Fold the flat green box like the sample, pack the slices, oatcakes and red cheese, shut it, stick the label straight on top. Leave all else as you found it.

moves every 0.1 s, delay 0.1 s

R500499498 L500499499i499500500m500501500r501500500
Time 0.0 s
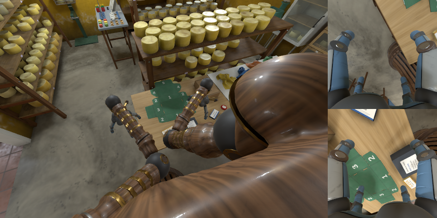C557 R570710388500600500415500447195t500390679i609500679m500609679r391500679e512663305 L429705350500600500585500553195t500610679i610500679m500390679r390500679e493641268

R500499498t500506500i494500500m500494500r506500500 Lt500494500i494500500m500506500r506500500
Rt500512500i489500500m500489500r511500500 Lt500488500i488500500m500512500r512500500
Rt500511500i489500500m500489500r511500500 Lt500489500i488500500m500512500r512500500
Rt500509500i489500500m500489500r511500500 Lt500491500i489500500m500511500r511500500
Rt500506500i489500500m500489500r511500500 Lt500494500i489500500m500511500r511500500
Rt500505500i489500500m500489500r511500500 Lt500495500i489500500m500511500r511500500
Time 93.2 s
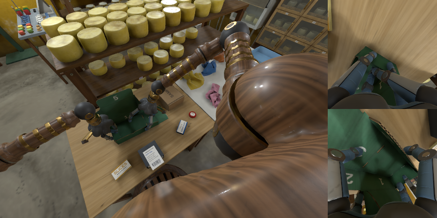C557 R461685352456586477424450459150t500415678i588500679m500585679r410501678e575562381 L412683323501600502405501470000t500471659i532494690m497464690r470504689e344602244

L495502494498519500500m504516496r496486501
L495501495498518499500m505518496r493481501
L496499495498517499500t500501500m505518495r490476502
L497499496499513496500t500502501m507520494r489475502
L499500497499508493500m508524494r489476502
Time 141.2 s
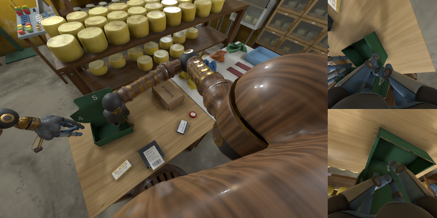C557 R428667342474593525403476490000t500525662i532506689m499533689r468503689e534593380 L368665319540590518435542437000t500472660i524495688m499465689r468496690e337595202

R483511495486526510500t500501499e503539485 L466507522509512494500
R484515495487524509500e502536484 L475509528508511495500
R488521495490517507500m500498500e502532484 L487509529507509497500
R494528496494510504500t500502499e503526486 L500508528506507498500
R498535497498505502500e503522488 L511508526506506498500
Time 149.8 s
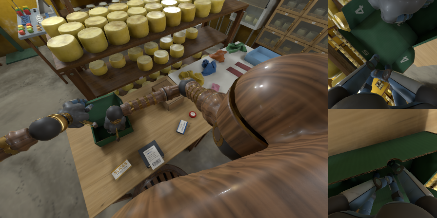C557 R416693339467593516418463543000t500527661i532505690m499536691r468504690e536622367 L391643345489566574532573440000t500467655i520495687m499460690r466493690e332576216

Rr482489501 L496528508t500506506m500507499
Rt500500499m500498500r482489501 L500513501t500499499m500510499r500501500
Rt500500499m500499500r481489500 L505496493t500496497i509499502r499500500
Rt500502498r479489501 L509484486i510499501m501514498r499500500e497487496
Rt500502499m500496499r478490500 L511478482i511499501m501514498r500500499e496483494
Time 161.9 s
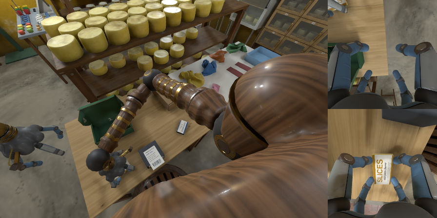C557 R438689272500600500497500400081t500450678i551502678m501550678r450498678e490603360 L365644288501600500472501404108t500564678i564500679m500436679r436500679e337527199

R494472515501514501500
R489475523502521501500i489494497m496491498e508491509
R486481529502526502500e510493509
R484486532502529502500
R483490533502530503500i489493497r509505497
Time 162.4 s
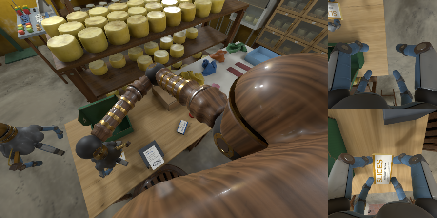C557 R432676284498600503462502408081t500449678i551501678m501550678r450499678e493597365 L365644289501600500472501404108t500564678i564500679m500436679r436500679e337527199

R483493533502530503500
R483495533502530503500
R483495534501530503500e511503504
R483495533501529504500m495491498r509505498
R484494533501529504500
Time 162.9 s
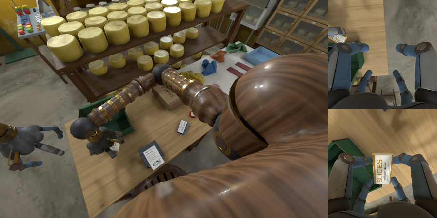C557 R422672303496600507417501445081t500449678i551501678m501550678r450499678e501600368 L365644288501600500472501404108t500564678i564500679m500436679r436500679e337527199

R485495532501530504500
R484495532501530505500
R483497532501529505500e504504500
R484499531502528505500i489493497m494491497r509506497
R486501529503526506500
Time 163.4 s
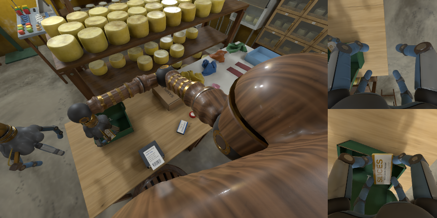C557 R412671321494599511400494499081t500449678i551501678m501550678r450499678e505604368 L365644288501600500472501404108t500564678i564500679m500436679r436500679e337527198

R489503523502521506500
R493503515502514504500
R497503508502508502500
Rm493492498
R501499500501500501500
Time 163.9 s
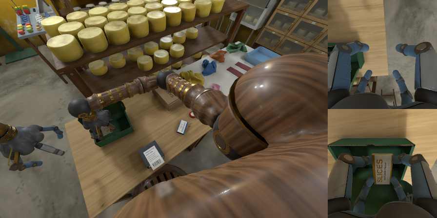C557 R407672331492598516405487529081t500449678i551501678m501550678r450499678e506608366 L365644288501600500472501404108t500564678i564500679m500436679r436500679e337527198

hold
hold
R500509502496500498500
R498521504493500496500e499507496
R497530505491500496500e498510494
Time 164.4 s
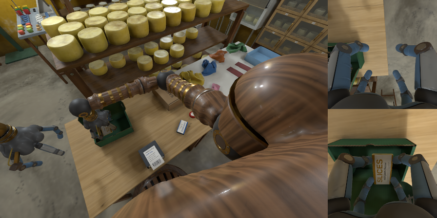C557 R406676332493599513405490529081t500449678i551501678m501550678r449499678e506608366 L365644288501600500472501404108t500564678i564500679m500436679r436500679e337527199

R498534504491500496500e498513492
R500533503493500496500i490493497m493492498r510507498
R501527501496500498500
R501519500498500500500
R502512499
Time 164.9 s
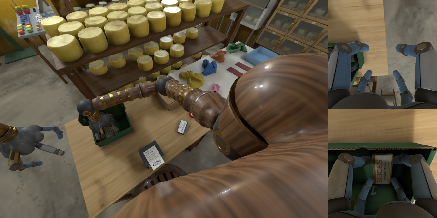C557 R406693333500600500404500529081t500449678i551501678m501550678r449499678e506615362 L365644288501600500472501404108t500564678i564500679m500436679r436500679e337527198

R502505500
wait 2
Rt500504499i495496499m496496499r505504499
Rt500499500i499500500m500499500r501500500
Ri501500500m500501500r499500500
Rt500498500i502500500m499502500r498500500
Rt500498500i502499500m499503500r497501500
Rt500497500i503499500m499503500r497501500
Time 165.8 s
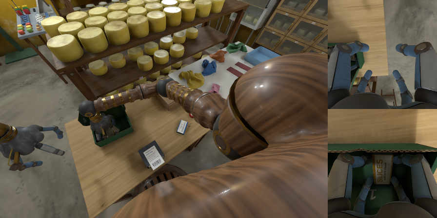C557 R406695333500600500404500529085t500447678i553502679m502552678r448498678e506617361 L365644288501600500472501404108t500564678i564500679m500436679r436500679e337527198

Rt500492500i508499500m499509500r492501500
Ri507499500r493501500
Rm499506500
hold
hold
